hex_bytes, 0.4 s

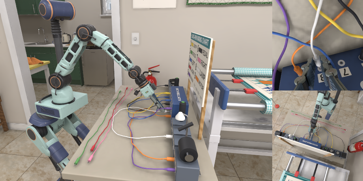R 155 494 1004, 58 81 -8, 14 0 99, 14. Base. Camera 548, 0 35 94, 100 0 0

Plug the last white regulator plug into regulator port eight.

74480387C800800800FFF800800800
